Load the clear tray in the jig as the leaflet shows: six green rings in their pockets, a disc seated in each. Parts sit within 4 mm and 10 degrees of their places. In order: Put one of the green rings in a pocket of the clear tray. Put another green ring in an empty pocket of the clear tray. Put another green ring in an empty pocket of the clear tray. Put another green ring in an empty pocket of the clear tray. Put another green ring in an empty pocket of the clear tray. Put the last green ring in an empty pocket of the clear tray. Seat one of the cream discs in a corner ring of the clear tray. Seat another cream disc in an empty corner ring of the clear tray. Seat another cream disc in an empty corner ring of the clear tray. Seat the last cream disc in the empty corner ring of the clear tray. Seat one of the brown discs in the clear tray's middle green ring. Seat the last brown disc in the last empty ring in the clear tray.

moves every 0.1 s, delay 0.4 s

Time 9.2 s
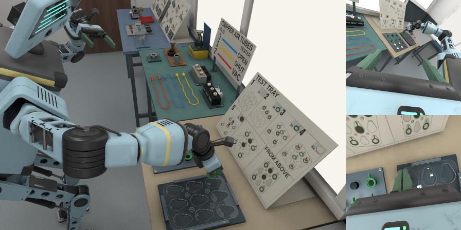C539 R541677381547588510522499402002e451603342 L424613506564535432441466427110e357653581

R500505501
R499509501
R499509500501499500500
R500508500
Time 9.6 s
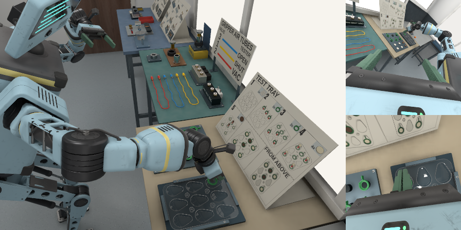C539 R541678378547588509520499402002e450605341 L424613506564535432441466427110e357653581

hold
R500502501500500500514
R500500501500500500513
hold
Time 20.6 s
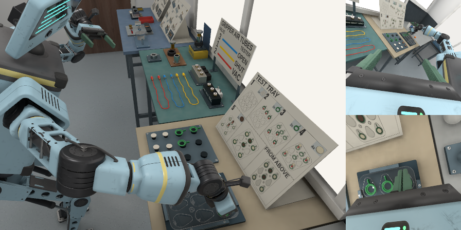C539 R547683352548587510521500402011e448611336 L424613506564535432441466427110e357654582

R496487519
R494484534500501501500e500489503
R492485544500501501516e505489507
R491488550500501501500
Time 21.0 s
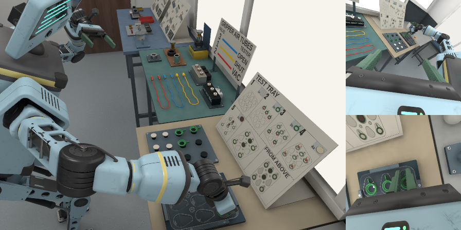C539 R547682352548587510521500402015e448611336 L424613506564535432441466427110e357654582

R491491552500501501500
R491493552500501501500
R490496552
R490497553500501501500
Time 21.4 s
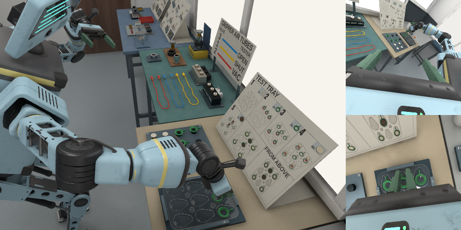C539 R544676368547588510520500402026e449605339 L424613506564535432441466427110e357653581

R490499553e515488529
R491500552500501501500e515491531
R491500552500501501500e515491535
R490501553e513491536
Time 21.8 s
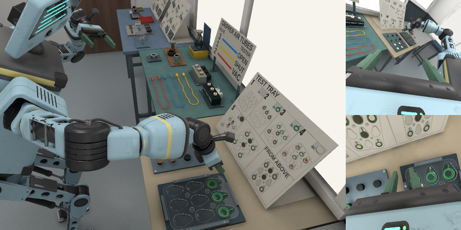C539 R541673388546588509519500402031e453600345 L424613506564535432441466427110e357653582

R490502553500500501500e513495537
R491504552500501501500e513505533
R491506551500501501500e514516529
R491509549500501501500e513522526
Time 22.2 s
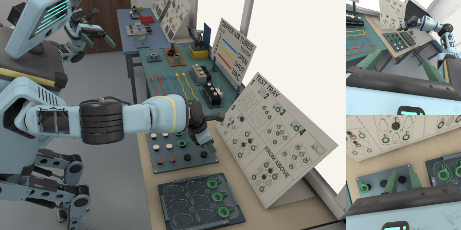C539 R536673414545589508517500401031e460593363 L424613506564535432441466427110e357653581

R493509541500501501500e511522523
R495508527e508519516
R498505514e504512508
R499503505e502506503
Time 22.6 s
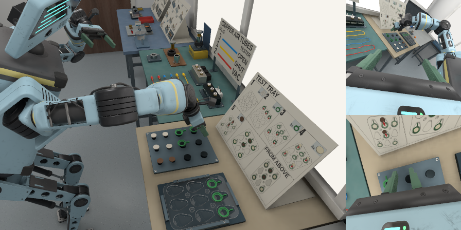C539 R532675437544590507516500401031e466599377 L424613506564535432441466427110e357653582

hold
hold
hold
hold
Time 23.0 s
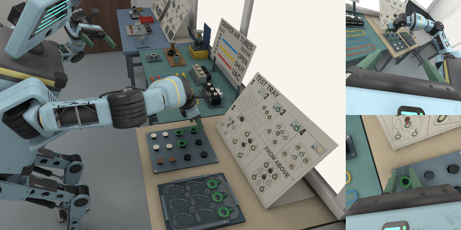C539 R531678447543590506515500401031e468604382 L424613506564535432441466427110e357653582

R501505500
R501511500500501500487
R501510500
R501505500
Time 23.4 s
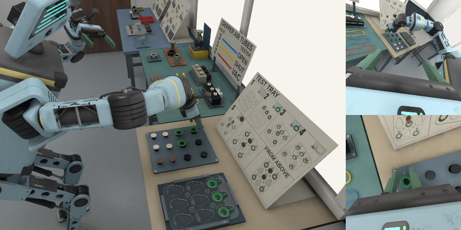C539 R530678447543590506515500401031e468604382 L424613506564535432441466427110e357653581

R500501500
hold
R500499500500500500483
R500500500
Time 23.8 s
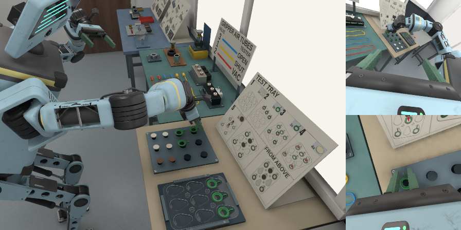C539 R531681447543590506514500401018e469606382 L424613506564535432441466427110e357653581

hold
hold
R500499499
R500495495
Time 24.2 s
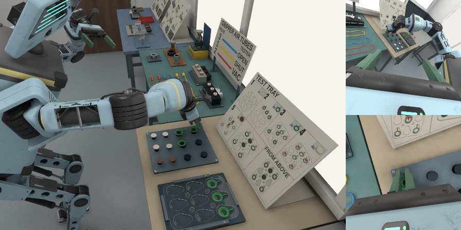C539 R531681447543590506514500401003e469606383 L424613506564535432441466427110e357653581

R500489488
R499486473500499500500
R498485459
R498488449500499499500e486499452
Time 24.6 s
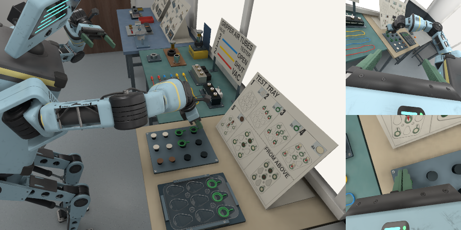C539 R531681447543590506514500401001e469605382 L424613506564535432441466427110e357653581

R498492447500499499500
R498496447500499500500
R499497446500499500500
R498500446500499499500
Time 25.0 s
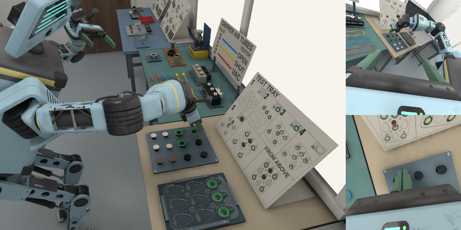C539 R530676436544590506515500401001e466603372 L424613507564535432441466427110e357653581

R498501446500499499500
R498503446500499500500
R499504446500499500500
R499505446500499499500
